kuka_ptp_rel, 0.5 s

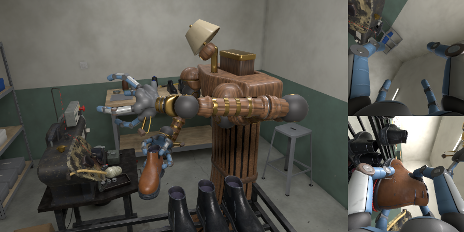R joints -3 28 -55 126 8 -50 65, 512 356 1202, 47 88 1, 64 -35 68, 82, tips 0 -55 177, 43 -2 177, -4 47 177, -55 5 178. L joints 102 111 -76 108 14 32 14, 663 440 1525, 75 -66 -1, 66 75 -4, 150, tips 0 85 179, 85 0 179, 0 -85 179, -85 0 179. Torso joints 325. Base. Camera 757 1427 1823, -29 -89 -36, -95 32 -4

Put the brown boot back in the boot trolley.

R: PTP_REL {A1 0.04, A2 -0.09, A3 -0.03, A4 0.23, A5 -0.07, A6 -0.11, A7 -0.03}
R: GRIP(66.5)
L: PTP_REL {A1 0.19, A2 0.05, A3 0.18, A4 0.23, A5 0.05, A6 -0.09, A7 0.03}
L: GRIP(150.2)
SET_base({forward 61.5, left 35.4, turn_left 0.41})
